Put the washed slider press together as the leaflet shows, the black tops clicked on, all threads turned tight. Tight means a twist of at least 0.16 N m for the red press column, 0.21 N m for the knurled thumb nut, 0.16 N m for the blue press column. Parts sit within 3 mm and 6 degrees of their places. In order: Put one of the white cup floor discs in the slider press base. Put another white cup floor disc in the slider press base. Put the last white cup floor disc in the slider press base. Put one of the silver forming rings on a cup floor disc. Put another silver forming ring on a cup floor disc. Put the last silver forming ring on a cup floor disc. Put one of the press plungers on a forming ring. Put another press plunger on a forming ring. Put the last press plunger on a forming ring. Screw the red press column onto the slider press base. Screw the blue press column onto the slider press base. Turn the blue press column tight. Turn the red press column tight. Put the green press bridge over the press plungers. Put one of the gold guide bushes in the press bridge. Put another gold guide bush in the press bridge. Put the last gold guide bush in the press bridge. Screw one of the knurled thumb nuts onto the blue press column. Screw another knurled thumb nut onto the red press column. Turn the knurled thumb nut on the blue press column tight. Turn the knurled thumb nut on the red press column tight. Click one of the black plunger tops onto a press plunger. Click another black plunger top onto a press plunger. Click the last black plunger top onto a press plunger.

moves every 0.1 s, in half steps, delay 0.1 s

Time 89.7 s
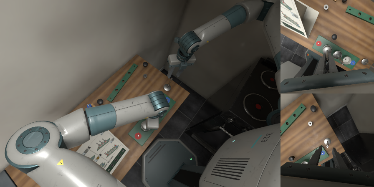C565 R565676364500600500599500516044e641580391 L527678295500600500501500600011e455588256

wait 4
L500498496
hold
hold
R501518497 L500508496
R502540499 L500516496
R502572499 L498522497
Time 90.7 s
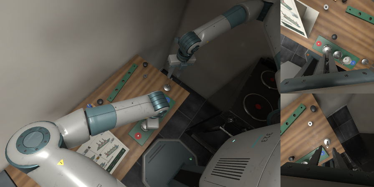C565 R566677364500600500599500516044e641581391 L527678295500600500501500600011e455588256

R502590499 L499524498
R502586499 L499530498
R501566497 L501536497
R501538497 L501534497
R500518496 L502526496
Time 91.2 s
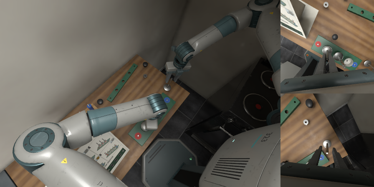C565 R566693364500600499599500516044e639589391 L527684295500600500501500600011e455592256

L501516495
L501506497
hold
R501498497502500499460
R501498497502500499460
